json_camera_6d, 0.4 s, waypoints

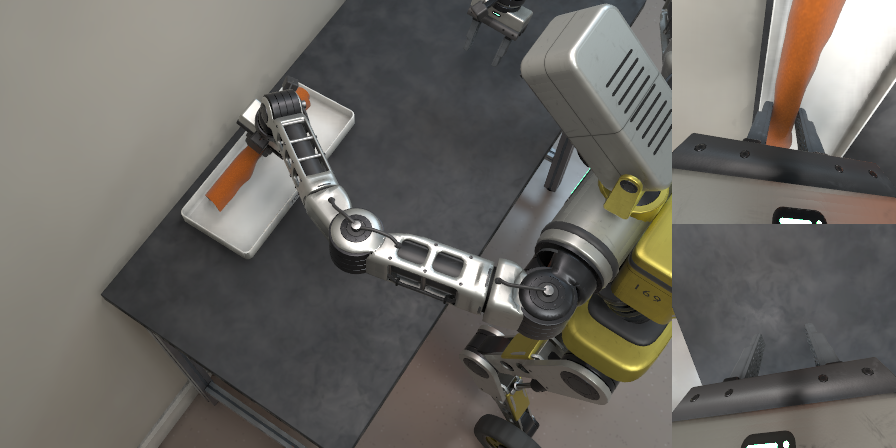R 298 -350 1688, -21 62 76, -81 -54 22, 56. L -151 -157 1635, -27 20 94, 78 62 10, 31. Base. Camera 1481, -6 -43 -90
{"right": {"position": [0.298, -0.350, 1.688], "rotation": [-0.543, 0.570, -0.617, -0.814, -0.538, 0.219], "gripper": 0.056}, "left": {"position": [-0.151, -0.157, 1.635], "rotation": [0.563, -0.760, 0.325, 0.780, 0.619, 0.096], "gripper": 0.031}, "base": [0.000, 0.000, 0.000]}

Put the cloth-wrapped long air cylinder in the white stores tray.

{"right": {"position": [0.299, -0.350, 1.688], "rotation": [-0.542, 0.570, -0.618, -0.814, -0.538, 0.218], "gripper": 0.056}, "left": {"position": [-0.151, -0.154, 1.639], "rotation": [0.562, -0.760, 0.326, 0.779, 0.619, 0.100], "gripper": 0.022}, "base": [0.000, 0.000, 0.000]}
